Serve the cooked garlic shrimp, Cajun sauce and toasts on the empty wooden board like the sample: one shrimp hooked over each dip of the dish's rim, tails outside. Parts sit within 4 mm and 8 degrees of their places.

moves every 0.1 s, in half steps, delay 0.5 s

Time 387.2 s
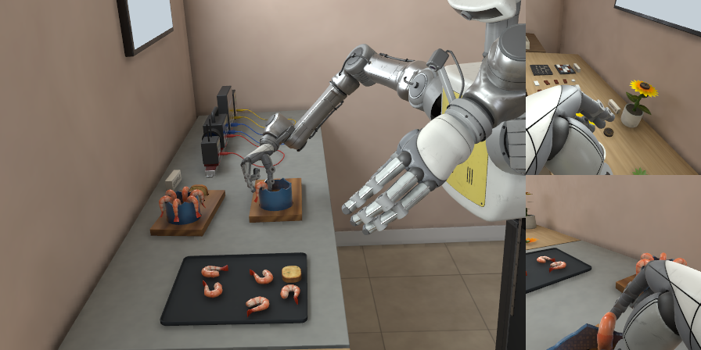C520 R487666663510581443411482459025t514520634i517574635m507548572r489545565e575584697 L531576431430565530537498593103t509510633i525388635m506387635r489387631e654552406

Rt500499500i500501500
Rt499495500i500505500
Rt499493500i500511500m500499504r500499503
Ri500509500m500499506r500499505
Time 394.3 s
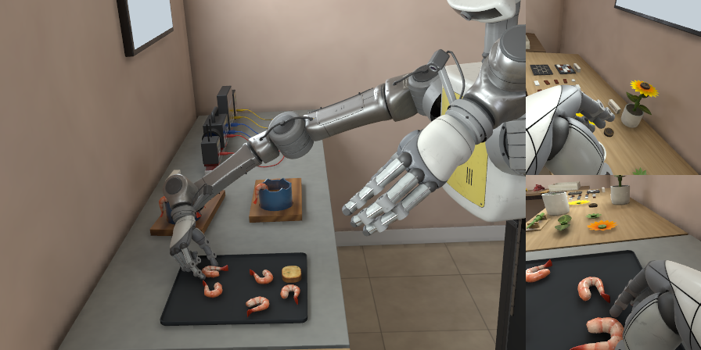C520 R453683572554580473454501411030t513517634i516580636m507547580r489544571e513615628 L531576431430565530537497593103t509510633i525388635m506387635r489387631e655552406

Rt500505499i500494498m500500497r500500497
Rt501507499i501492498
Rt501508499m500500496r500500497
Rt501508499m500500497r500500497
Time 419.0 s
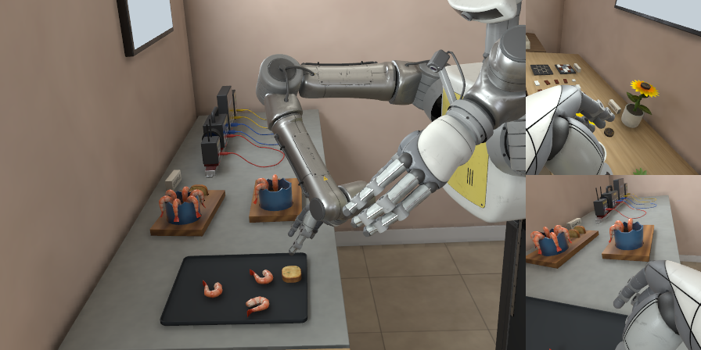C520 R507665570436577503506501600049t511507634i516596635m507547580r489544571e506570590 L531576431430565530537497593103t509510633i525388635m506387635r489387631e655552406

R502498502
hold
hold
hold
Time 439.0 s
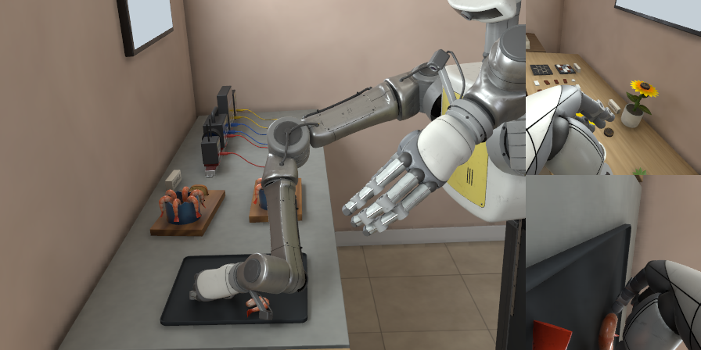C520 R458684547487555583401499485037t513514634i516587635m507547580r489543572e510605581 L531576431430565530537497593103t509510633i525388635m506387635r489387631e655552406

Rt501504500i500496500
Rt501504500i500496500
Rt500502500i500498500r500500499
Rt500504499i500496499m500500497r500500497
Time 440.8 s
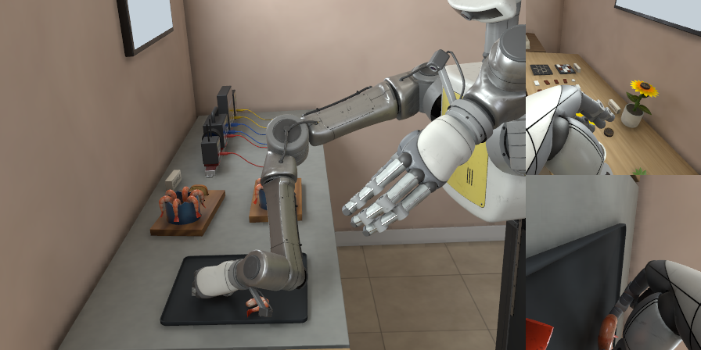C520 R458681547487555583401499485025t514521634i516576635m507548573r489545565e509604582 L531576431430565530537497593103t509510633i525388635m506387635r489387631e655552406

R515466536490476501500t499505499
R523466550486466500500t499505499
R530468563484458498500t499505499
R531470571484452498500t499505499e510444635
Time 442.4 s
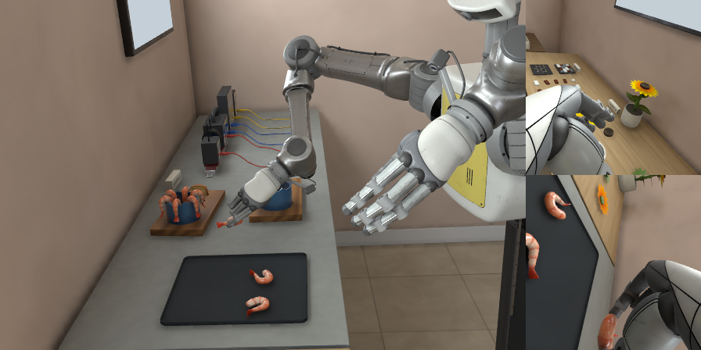C520 R474654585434572523460493408024t514521634i516576635m507548573r489545565e527570664 L531576431430565530537497593103t509510633i525388635m506387635r489387631e655552406

R520488561517460478500t499505499
R520488561517460476500t499505499e520466503
R520488561520458472500t499505499e506486499
R517490565522460469500t499505499e495494495
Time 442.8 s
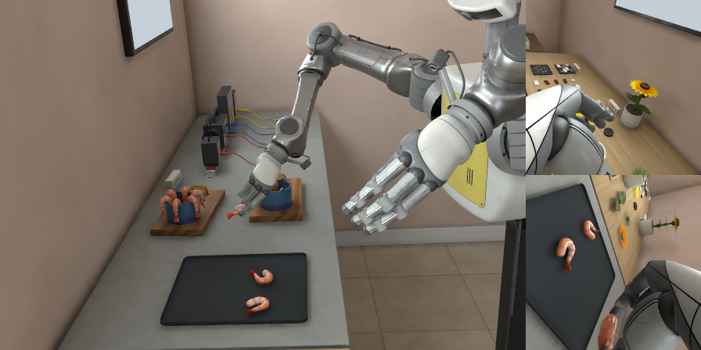C520 R478652595435576509488501401024t514521634i516576635m507548573r489545565e545564680 L531576431430565530537497593103t509510633i525388635m506387635r489387631e655552406

R518490563524460469500t499505500e483500490
R518490561524460469500t499505500e474508486
R516490557525460467500t499505499i501496500
R517492555525462467500t499505499
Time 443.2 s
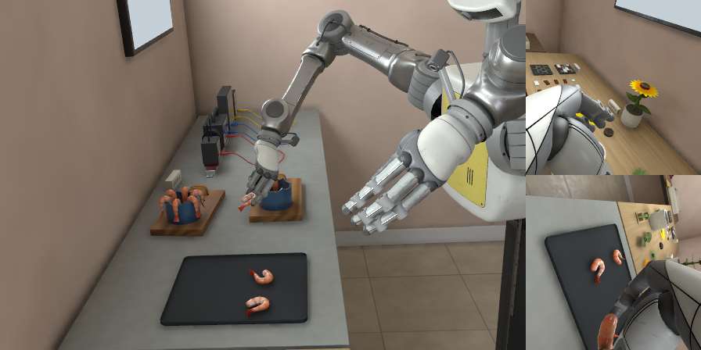C520 R484650609448585499523513404025t514521634i516576635m507548573r489545565e554556683 L531576431430565530537497593103t509510633i525388635m506387635r489387631e655552406

R517492553525462467500t499505499
R517492553524460469500t498504499
R517492553524458469500t498504499i500495499e454506465
R519494553524458471500t498504499e456510468
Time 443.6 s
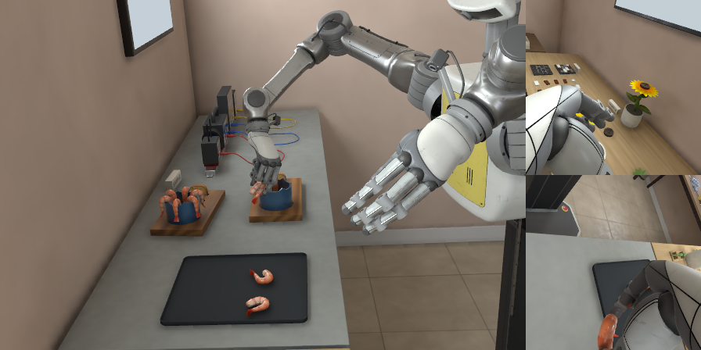C520 R489648622468595501555519418025t514521634i516576635m507548573r489545565e553556683 L531576431430565530537498593103t509510633i525388635m506387635r489387631e655552406

R519496553524458471500t498505499
R519496553524458473500t498505499
R521496551523456477500t499505499
R523496552525454479500t499505499
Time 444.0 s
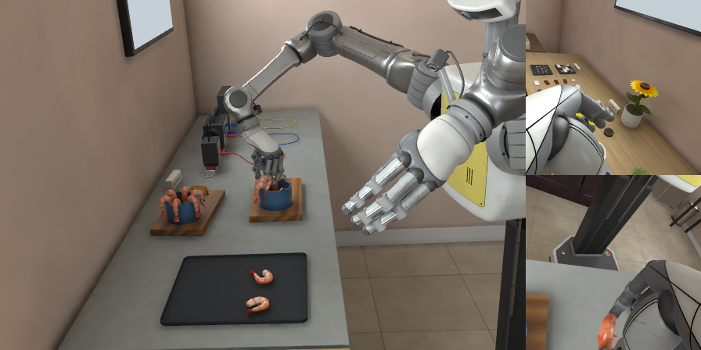C520 R494647634489599510580515442025t514521634i517576635m507548573r489545565e544555677 L531576431430565530537497593103t509510633i525388635m506387635r489387631e655552406

R525498554525454481500t499505499
R525500556525452483500t499505499
R525502556524450489500t498505499
R527504554523450493500t498505499
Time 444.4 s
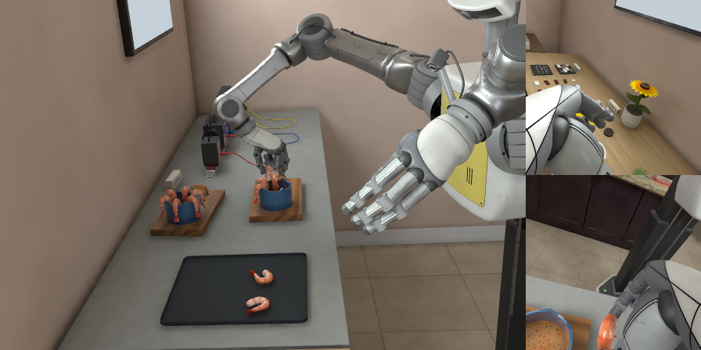C520 R499646646503597525596504472025t514521634i516576635m507548573r489545565e537556671 L531576431430565529537498593103t509510633i525388635m506387635r489387631e655551406

R527506552521456497500t498505499e506486499
R524512546518462499500t498505500e509496507
R517518535514472502500t498505500e508512513
R513526524510480501500t498505499e499522508
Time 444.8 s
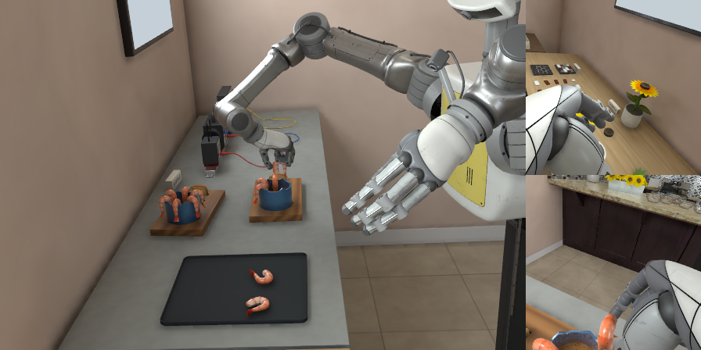C520 R504646658503591542600494507025t514521634i516576635m507548573r489545565e535555668 L531576431430565530537497593103t509510633i525388635m506387635r489387631e655551406

R506532513506490501500t498505499e490520499
R503532505502496500500t498505499
R502518500t498505499
R502504500t498505499
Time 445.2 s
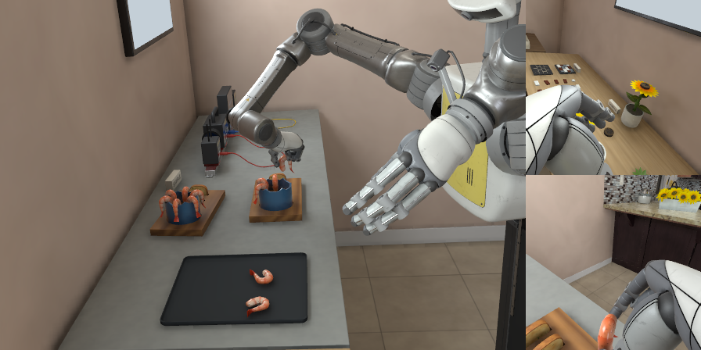C520 R509648669489584553592489537025t514521634i516576635m507548573r489545565e537553669 L531576431430565530537497593103t509510633i525388635m506387635r489387631e655552406

Rt498505499
Rt498505499
Rt498505499
Rt498505499
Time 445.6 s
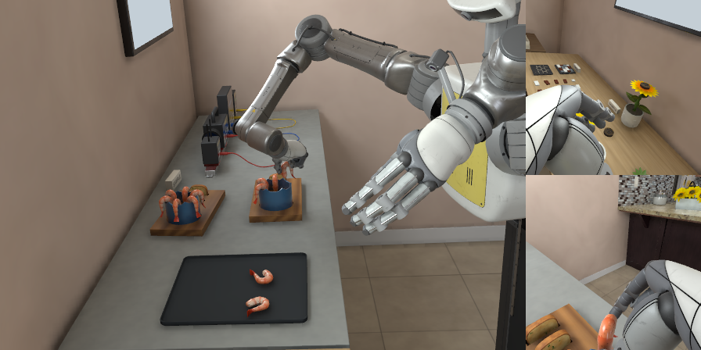C520 R509654672485582555590488543025t514521634i516576635m507548573r489545565e536557670 L531576431430565530537497593103t509510633i525388635m506387635r489387631e655552406

Rt498505499
R502498498t498505499
Rt498505499
Rt498505499
Rt498505499
Rt498505499
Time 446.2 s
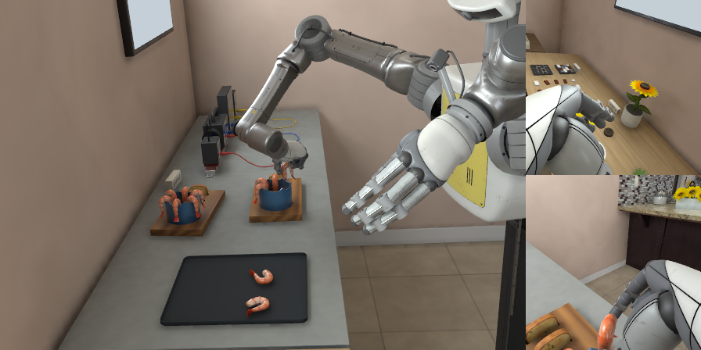C520 R510654672485582554590489543025t514521634i516576635m507548573r489545565e536557670 L531576431430565530537497593103t509510633i525388635m506387635r489387631e655552406

R500510500t498505499
R500528498500502500500t498505500
R500536498t498505500
R502536500t498505499
R502530500t498505499e490528499
R502524500t498505499e495528503
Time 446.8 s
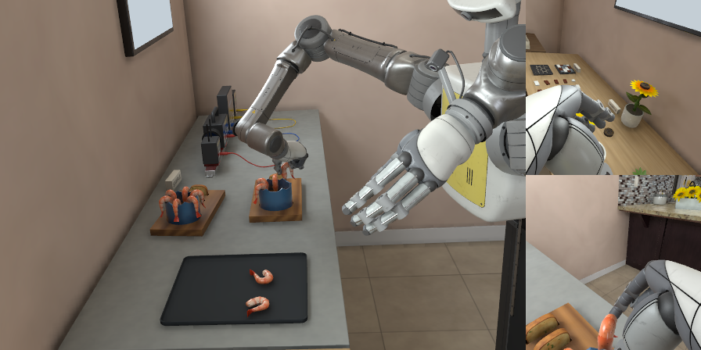C520 R509655671485582554590489543025t514521634i516576635m507548573r489545565e536557670 L531576431430565530537497593103t509510633i525388635m506387635r489387631e655552406

R504518501t498505499e497522504
R504512501t498505499
R502506500t499503500i501498500
Rt500500501i500499500
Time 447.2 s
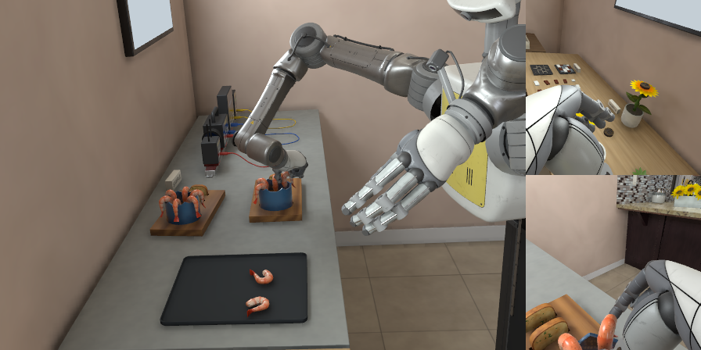C520 R509662671486582555590488542025t514521634i516576635m507548573r489545565e532562668 L530576431430565530537497593103t509510633i525388635m506387635r489387631e655552406

Rt500499500i500501500
hold
Rt500499500i500501500
Rt500498500i500501500
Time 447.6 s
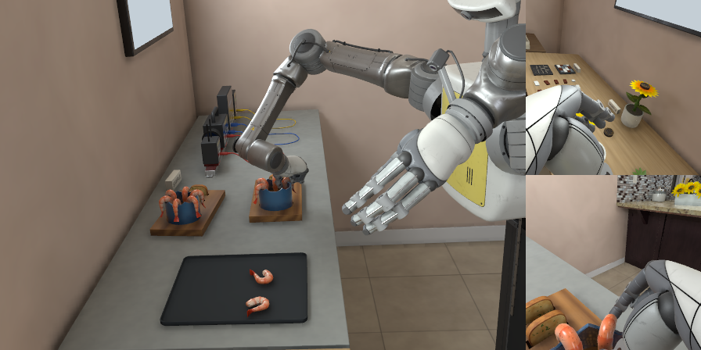C520 R509666671485582555590488542025t514521634i516576635m507548573r489545565e532566669 L531576431430565530537498593103t509510633i525388635m506387635r489387631e655551406

Rt499495500i500505500
Rt499494500i500510500m500499504r500499503
Ri500508500m500499505r500499505
Rt500498500m499500506r500499505
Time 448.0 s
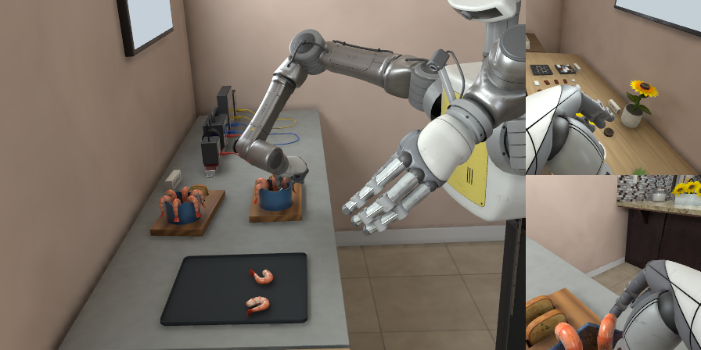C520 R509666671485582555590488542026t514520634i516578635m507548573r489545565e532567669 L531576431430565530537497593103t509510633i525388635m506387635r489387631e655552406

hold
Rm500500503r500500502
hold
Rm500500501
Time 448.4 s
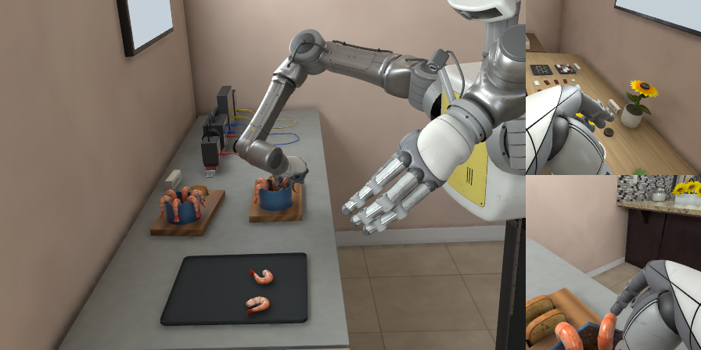C520 R509666671485582555590488542035t513515634i516585636m507547575r489544566e532567669 L531576431430565530537497593103t509510633i525388635m506387635r489387631e655552406

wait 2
R500492500
R498484500
R500472500
R502462498
R501454496
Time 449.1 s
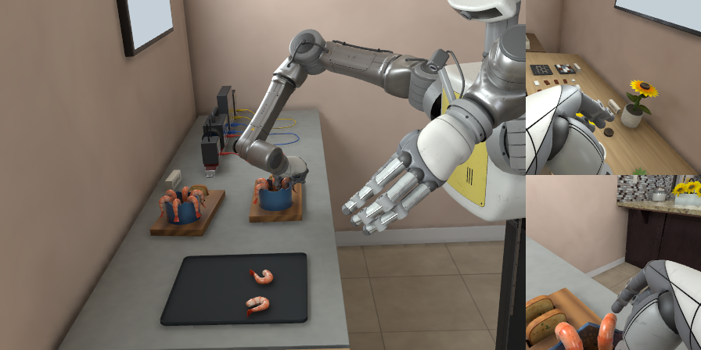C520 R509666671485582555590488542037t513514634i516587635m507547580r489543571e532567669 L531576431430565530537497593103t509510633i525388635m506387635r489387631e655552406

R499450490t500499500i500501500
R496458469500502502500
R494470445497502506500
R489480418490500511500
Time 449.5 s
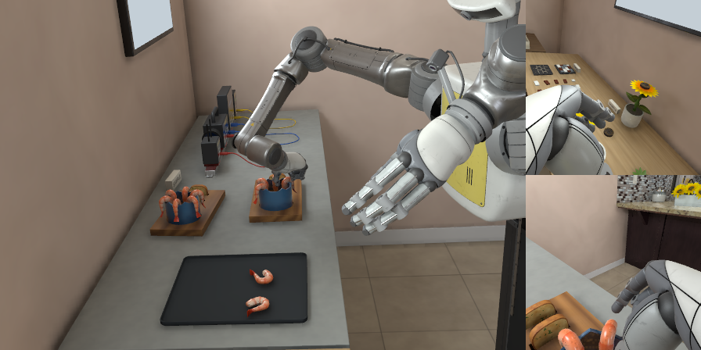C520 R509662671485583555590488542037t513514634i516587635m507547580r489543571e533565670 L531576431430565530537497593103t509510633i525388635m506387635r489387631e655552406

R488488399481498518500e480488473
R487496391475494523500e483486475
R487502387472490526500e483490477
R488504385470492526500e480494473
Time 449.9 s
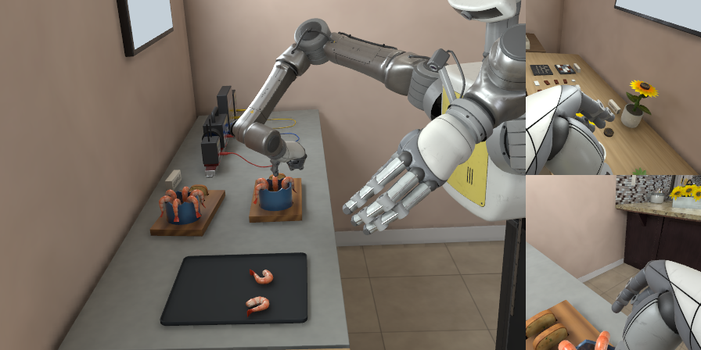C520 R508653666484583554590490541038t512513634i516588635m507547580r489543571e535560670 L531576431430565529537498593103t509510633i525388635m506387635r489387631e655552406

R486508385473494522500e471502464
R482512382480500515500
R482514380487506506500
R480516380498514498500
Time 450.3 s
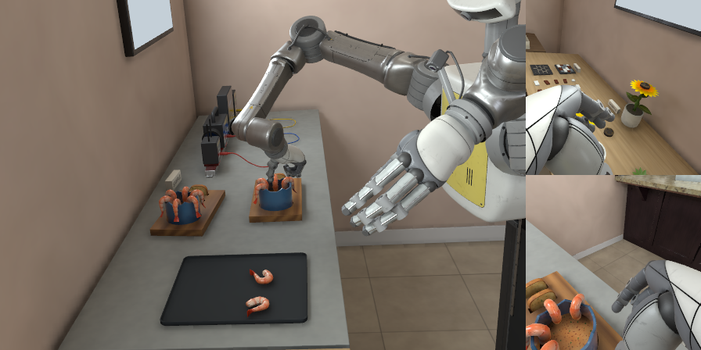C520 R504651643471586541589509544038t512513634i516588635m507547580r489543571e531557665 L531576431430565530537497593103t509510633i525388635m506387635r489387631e655552406

R479518378509520491500
R477520376516526484500
R477522378523530481500e447558345
R478526384523530481500
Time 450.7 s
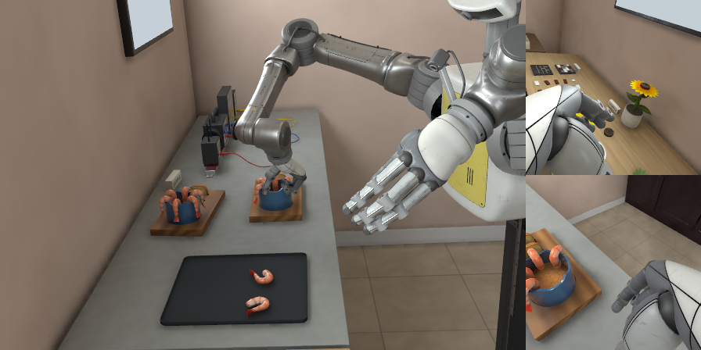C520 R500653620458586528586528544038t512513634i516588635m507547580r489543571e524557657 L531576431430565529537498593103t509510633i525388635m506387635r489387631e655552406

R479530390523526483500
R483536401518522488500
R486540411513518494500e507572380
R489546434506512499500e512552399
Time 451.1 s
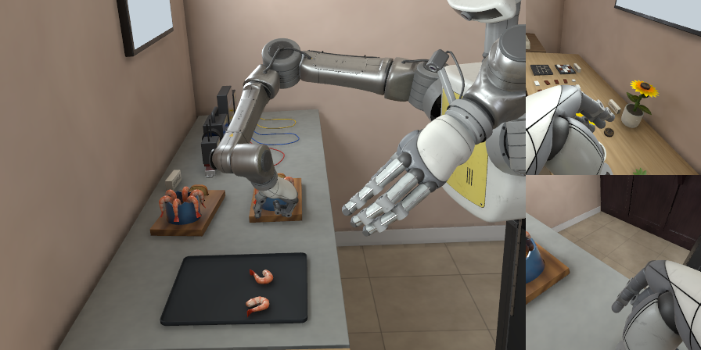C520 R495657591472587541594517529038t512513634i516588635m507547580r489543571e510566631 L530576431430565529537497593103t509510633i525388635m506387635r489387631e655552406

R492552454
R497546479500500502500
R499536496500500502500
R500520502
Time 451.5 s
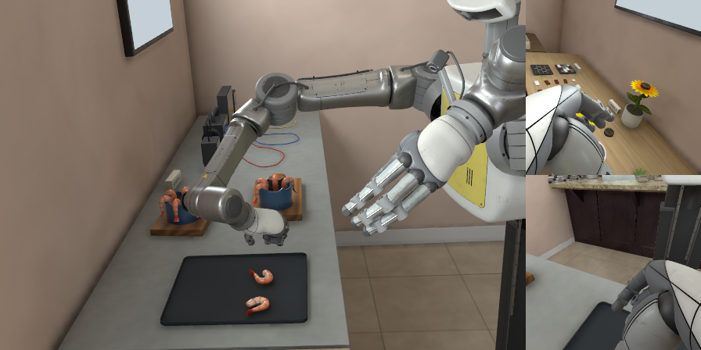C520 R491664568492581558599501512038t512513634i516588635m507547580r489543571e504582600 L531576431430565529537497593103t509510633i525388635m506387635r489387631e655552406

hold
hold
hold
hold
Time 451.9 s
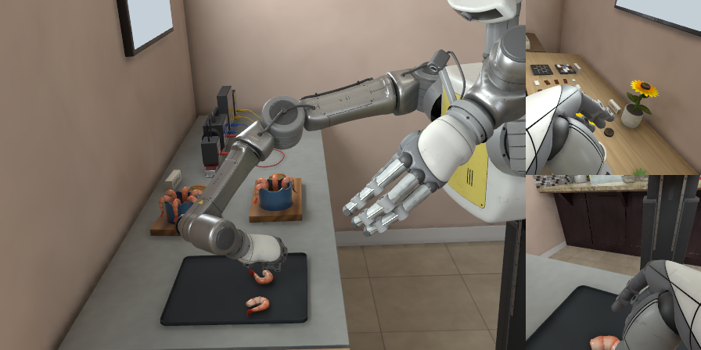C520 R490673559495579561600500508038t512513634i516588635m507547580r489543571e507593584 L531576431430565530537497593103t509510633i525388635m506387635r489387631e655552406

R501500504
R503500505
R503498505
hold
